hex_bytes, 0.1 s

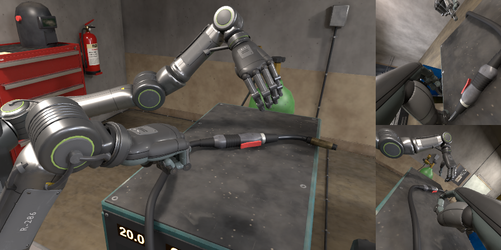R -35 307 450, 26 93 27, 64 -37 67, 0, tips 39 93 112, 34 131 144, 6 48 76, -12 45 69, -26 45 65. L 206 243 735, 45 89 1, -3 0 100, 62, tips 18 -16 148, 25 -96 149, 5 -96 149, -15 -96 145, -32 -99 130. Camera 385, 0 40 92, 100 -1 0

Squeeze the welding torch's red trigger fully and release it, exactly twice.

done
